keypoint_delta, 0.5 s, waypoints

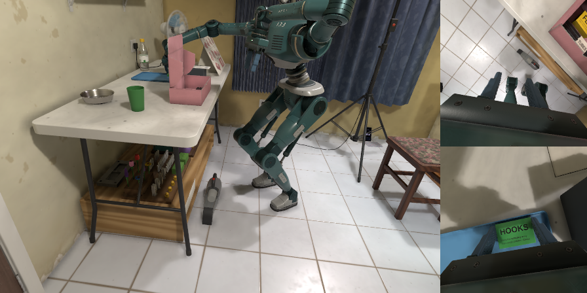R -301 390 1788, 6 89 46, 99 1 -14, 72. L 137 214 1152, -20 98 -7, -37 -1 93, 50. Base. Camera 1153, 2 47 88, 100 -4 0

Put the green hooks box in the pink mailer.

R500442500509500499491500501 L501500500 B500500500
